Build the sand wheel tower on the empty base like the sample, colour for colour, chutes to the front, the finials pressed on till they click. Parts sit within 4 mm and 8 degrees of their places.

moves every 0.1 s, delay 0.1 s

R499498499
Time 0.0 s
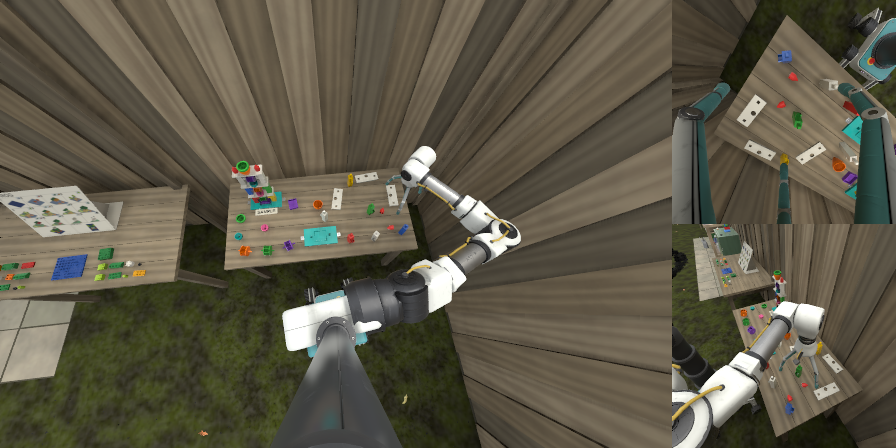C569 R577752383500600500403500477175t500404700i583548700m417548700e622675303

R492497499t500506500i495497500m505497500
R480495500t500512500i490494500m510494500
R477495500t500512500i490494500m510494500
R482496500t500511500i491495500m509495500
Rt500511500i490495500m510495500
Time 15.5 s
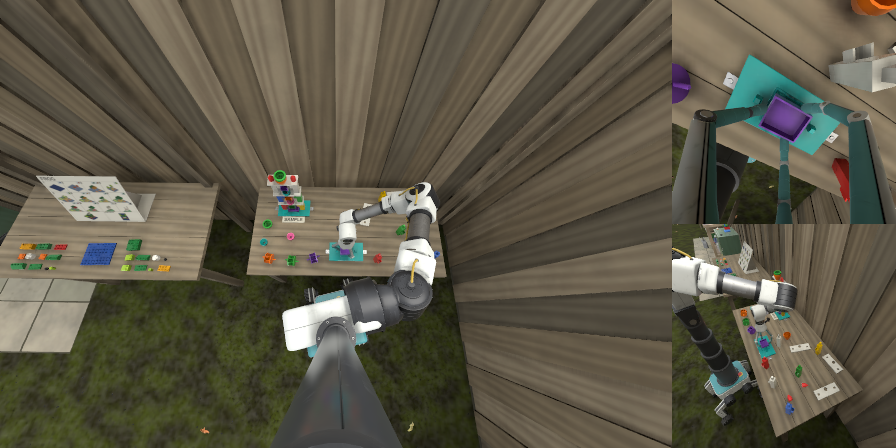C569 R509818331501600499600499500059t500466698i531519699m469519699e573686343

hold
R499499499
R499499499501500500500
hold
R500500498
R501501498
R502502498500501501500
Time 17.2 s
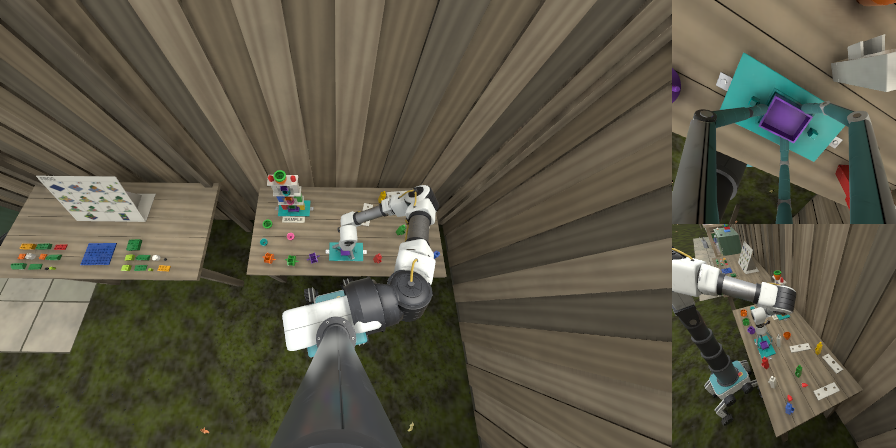C569 R509823331500600501600500499059t500466698i531519699m469519699e573689342

Rt500513498i476491494m523491494
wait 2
Rt500506499i488495498m512495498
Rt500500499i500499500m501500500
Rt500499500i501500500m499500500
Rt500498500i501500500m499501500
Rt500498500i501501500m499501500
Rt500498500i502502500m498501500
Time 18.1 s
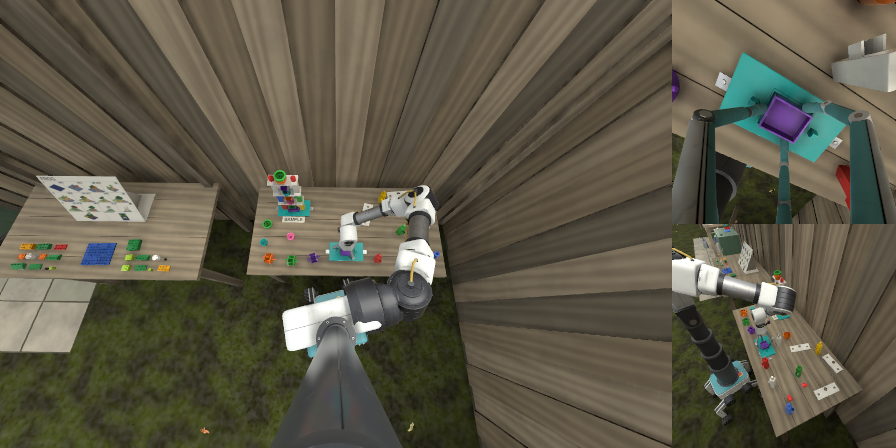C569 R509823331500600501600500499064t500463698i533520699m467520699e573689342

Rt500497500i503502500m497502500
Rt500498500m497502500
Ri501500500
Rm498502500
hold
Rt500499500m500500501
Rt500498501m501499501
Rt500498501
R499496499
R499493499t500498500
R500486498
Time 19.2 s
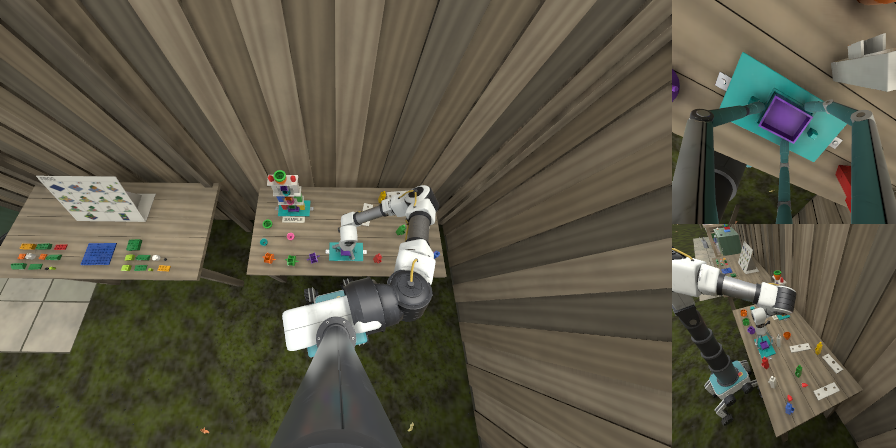C569 R509823331499600501600501499070t500459699i536521699m464522700e573689342

R503477497e510484502
R510469496500501500500
R520465493500502500500
R531464489499503500500t500505500i496497500m505496499
R541465486499504499500t500511500i491494500m509494499e557479475
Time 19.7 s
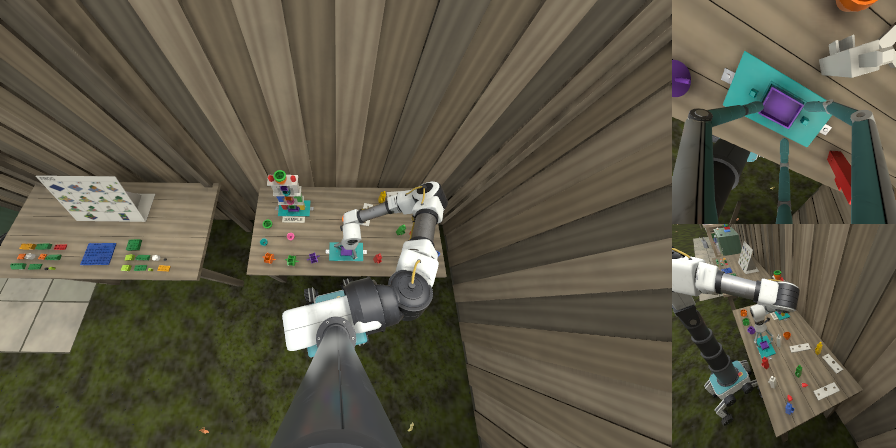C569 R515811329499600501600501497069t500459699i535521699m465521700e582680341

R548466484499504499500t500503500i496497500m504497499
R551467483500504499500t500508499i489493498m511494498
R552468483500504500500t500503500i498499500m502499500e562478454
R552468482500504500500t500504500i496498500m504498500e564478445
R551470483500504499500t500510498i489494498m510494498e560478442
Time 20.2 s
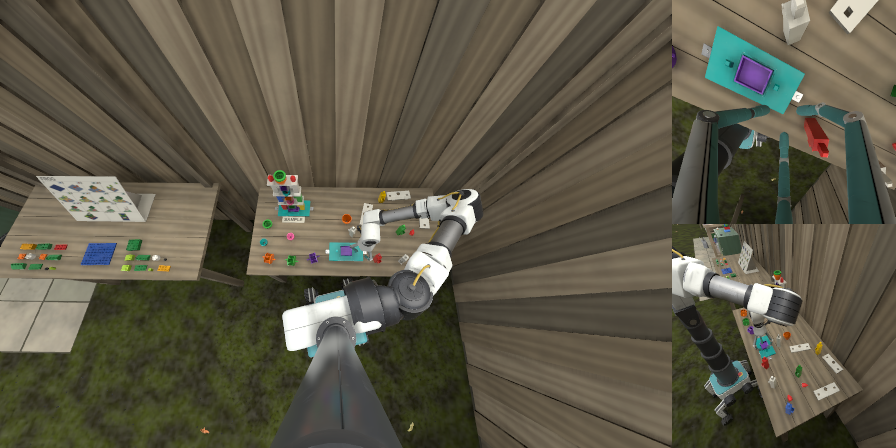C569 R533799323499600500600501492047t500469699i525515699m475515698e602674329

R549473484500504499500t500501500i498499500m501499500
R542482486499504499500t500498501i503502501m496502501
R533492489
R521501492
R511506496500501500500
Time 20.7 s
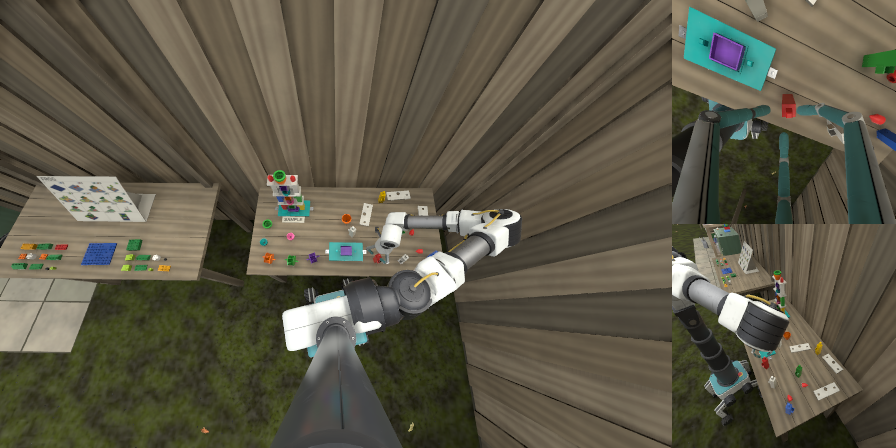C569 R551792318500600500599500487049t500469699i526515699m473515699e622666307

R504507498i501500500
hold
R499502498
hold
hold
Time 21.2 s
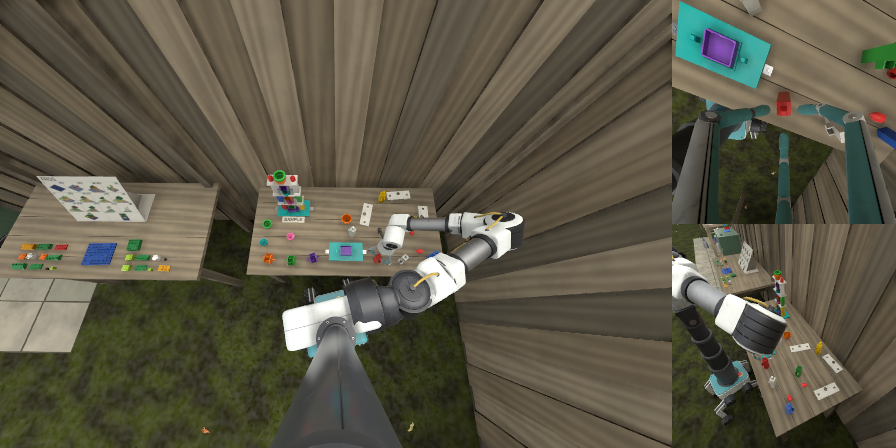C569 R553794318500600500599500486049t500469700i527515699m473516699e622666306

hold
R499503499500500499500
R499507500
R498517500
R498526500e493516507
R499532500e491518509
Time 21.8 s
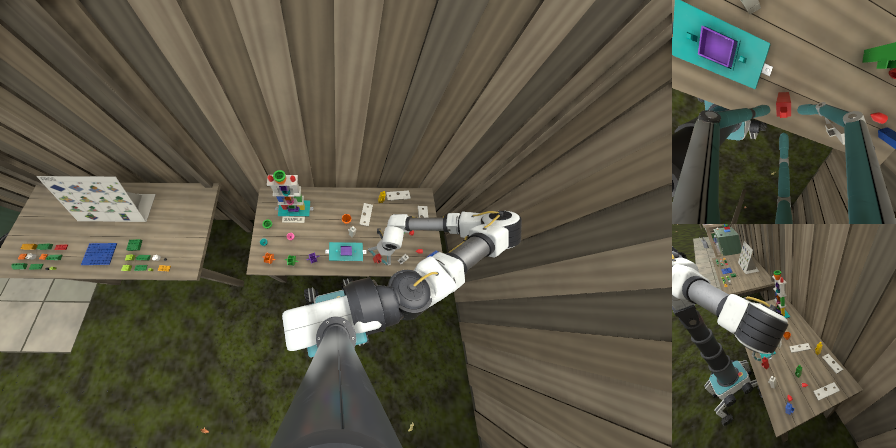C569 R553796318500600500599500486049t500469700i527515699m473516699e621668308

R499532499t500502500i499499500m502499500
R499525499t500504499i495497499m505497499
R499517499t500502500i499499500m501499500
R499509499
hold
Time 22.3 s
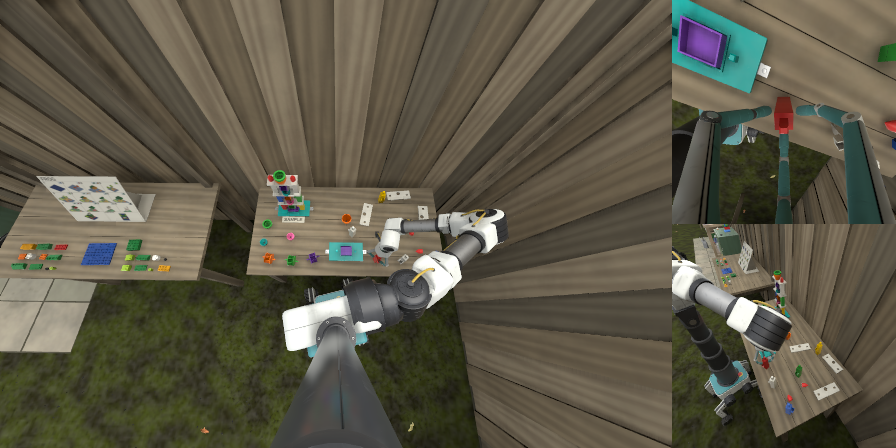C569 R553808318501600500599499486043t500472699i524514699m476514699e617674312

hold
Rt500503500i498499500m502499500
Rt500508500i493496500m506496500
Rt500510500i491495500m509495500
Rt500504499i494497499m505497499
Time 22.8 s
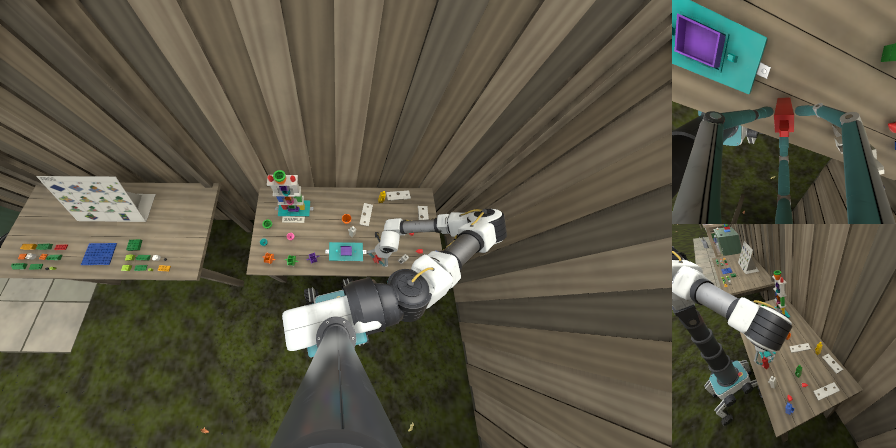C569 R553809318500600500599500486036t500477699i521512699m478512699e616675313

Rt500509497i488493496m511494497
Rt500515494i481488492m517491493
R500498499t500516495i482487493m516491494
R500495499t500512497i486489495m511493496
R499490499t500508498i489490496m507495498
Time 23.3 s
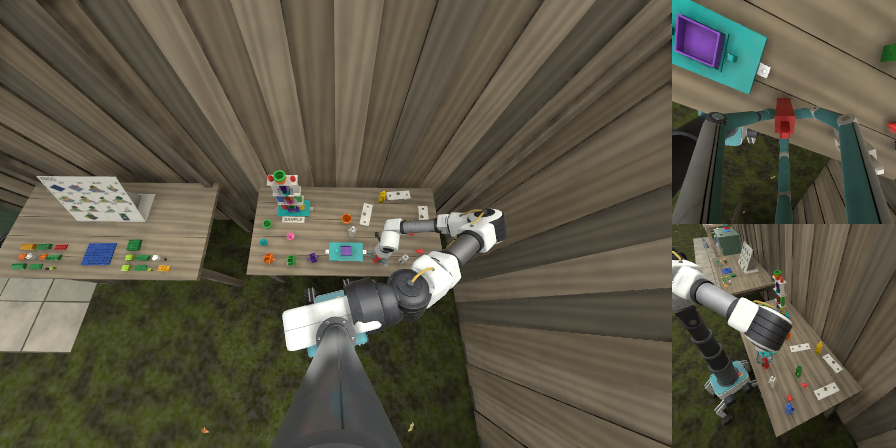C569 R553809318500600500599500486026t500480698i517512699m485509697e616675312

R499483499
R498477499i489489496
R499477498i490489496
R499482498
R499489499
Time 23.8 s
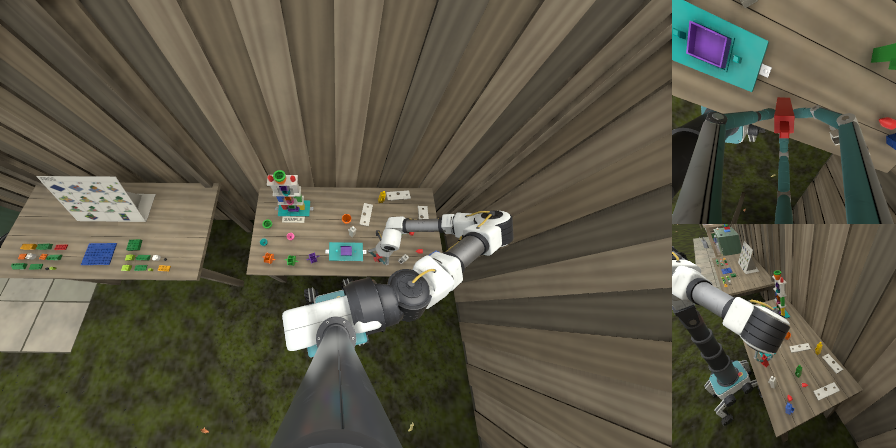C569 R553802318500600500599500486026t500480698i518511699m485508698e619672310

R499494499
hold
hold
hold
R494498500500497500500
R487496502500492500500i490489496
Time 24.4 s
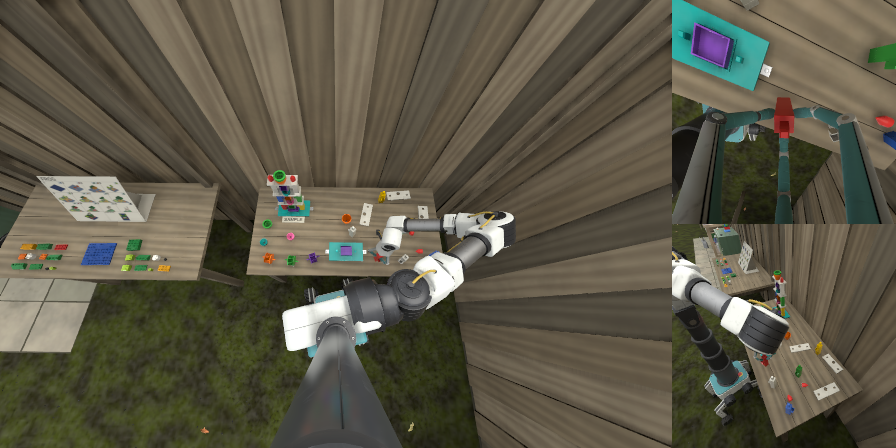C569 R553800318500600500599500486026t500479698i518511699m485508698e620671308

R474493505500485500500
R462491508501478499500e477505531
R449488510501470499500e465505543
R441487512500465499500e456505549
R436487513500462499500e450504550
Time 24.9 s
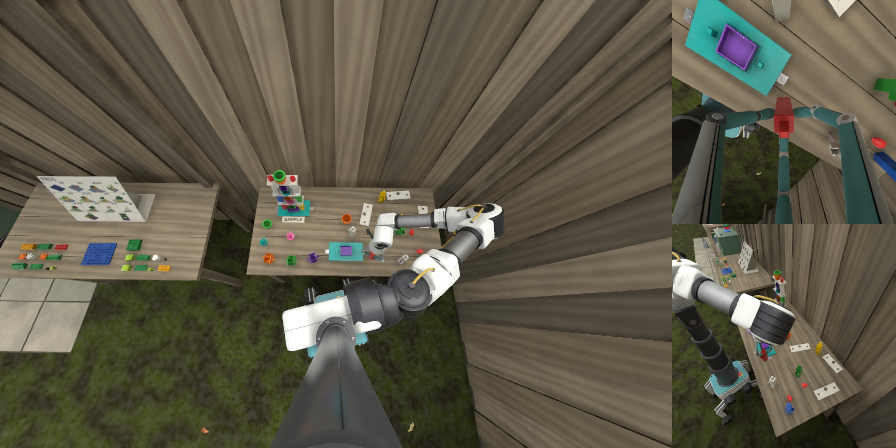C569 R539797321501600500599499514026t500479698i518510699m485508698e608673323

R434489513500462499500e445504548
R433492513500461500500i490488495e440503545
R434495513500462500500
R436499513500463500500
R440503512500466500500
